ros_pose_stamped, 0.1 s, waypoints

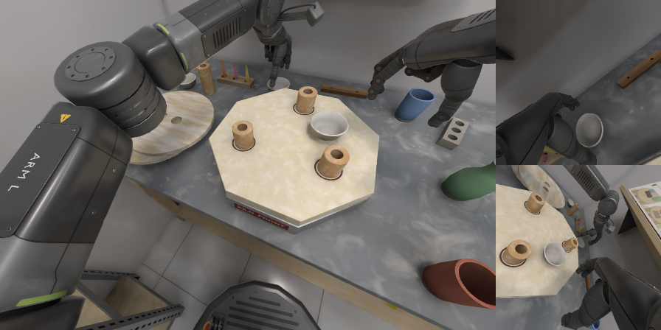R 536 -178 159, 18 -18 -97, 70 71 0, 81, tips 15 -2 124, 24 95 126, 7 95 126, -10 40 66, -21 39 60. L 785 38 65, 0 0 -100, -97 26 0, 93, tips 15 7 124, 24 -101 126, 6 -101 125, -10 -40 66, -21 -39 59. Base. Camera 252 16 359, 54 16 -83, 18 -98 -7
right_pose: {position: {x: 0.5356, y: -0.1782, z: 0.1589}, orientation: {x: 0.376, y: 0.918, z: -0.048, w: 0.120}}
right_gripper: {position: 0.0814}
right_thumb: {thumb_x: 0.0153, thumb_y: -0.0016, thumb_z: 0.1244}
right_index: {index_x: 0.0239, index_y: 0.0948, index_z: 0.1259}
right_middle: {middle_x: 0.0065, middle_y: 0.0948, middle_z: 0.1256}
right_ring: {ring_x: -0.0098, ring_y: 0.0399, ring_z: 0.0658}
right_little: {little_x: -0.0215, little_y: 0.0387, little_z: 0.0596}
left_pose: {position: {x: 0.7851, y: 0.0380, z: 0.0655}, orientation: {x: -0.610, y: 0.792, z: 0.002, w: 0.001}}
left_gripper: {position: 0.0926}
left_thumb: {thumb_x: 0.0148, thumb_y: 0.0069, thumb_z: 0.1244}
left_index: {index_x: 0.0242, index_y: -0.1005, index_z: 0.1255}
left_middle: {middle_x: 0.0064, middle_y: -0.1008, middle_z: 0.1255}
left_ring: {ring_x: -0.0099, ring_y: -0.0399, ring_z: 0.0656}
left_little: {little_x: -0.0214, little_y: -0.0394, little_z: 0.0593}
base: {forward: 0.0000, left: 0.0000, turn_left: 0.000}

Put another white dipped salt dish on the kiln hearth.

right_pose: {position: {x: 0.5358, y: -0.1794, z: 0.1588}, orientation: {x: 0.376, y: 0.917, z: -0.050, w: 0.122}}
right_gripper: {position: 0.0809}
right_thumb: {thumb_x: 0.0154, thumb_y: -0.0009, thumb_z: 0.1245}
right_index: {index_x: 0.0239, index_y: 0.0949, index_z: 0.1259}
right_middle: {middle_x: 0.0065, middle_y: 0.0950, middle_z: 0.1256}
right_ring: {ring_x: -0.0098, ring_y: 0.0399, ring_z: 0.0657}
right_little: {little_x: -0.0213, little_y: 0.0387, little_z: 0.0597}
left_pose: {position: {x: 0.7854, y: 0.0371, z: 0.0528}, orientation: {x: -0.608, y: 0.794, z: 0.001, w: 0.000}}
left_gripper: {position: 0.0836}
left_thumb: {thumb_x: 0.0148, thumb_y: 0.0019, thumb_z: 0.1244}
left_index: {index_x: 0.0232, index_y: -0.0955, index_z: 0.1255}
left_middle: {middle_x: 0.0064, middle_y: -0.0958, middle_z: 0.1255}
left_ring: {ring_x: -0.0099, ring_y: -0.0401, ring_z: 0.0652}
left_little: {little_x: -0.0212, little_y: -0.0394, little_z: 0.0594}
base: {forward: 0.0001, left: 0.0005, turn_left: 0.000}
